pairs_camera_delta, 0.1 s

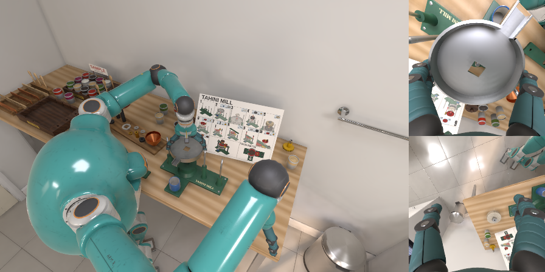R 113 244 581, -2 71 71, -74 -49 46, 126, tips 0 -75 146, 12 74 147, -12 74 147. L -79 51 1002, -3 70 71, -100 2 -6, 126, tips 0 82 141, 12 -81 141, -12 -81 142. Base. Camera 926, 3 -70 -71

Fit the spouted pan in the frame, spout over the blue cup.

R: position x=+0 y=+0 z=+0 | L: position x=-1 y=+1 z=+0 thumb thumb_x=+0 thumb_y=-23 thumb_z=+8 index index_x=+0 index_y=+18 index_z=+7 middle middle_x=+0 middle_y=+23 middle_z=+8
